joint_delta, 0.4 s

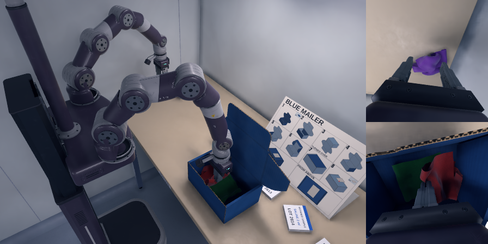R joints 28 39 27 95 1 18 -29, 394 -364 60, 0 1 -100, 0 100 1, 2. L joints 17 45 13 79 0 43 -17, 514 325 146, -1 0 -100, 1 100 0, 70. Torso joints 805. Base. Camera -64 -870 951, 38 65 -66, 85 -53 -3

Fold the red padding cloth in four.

R551560489439495511454498 L500500500500500500500500 B500500500
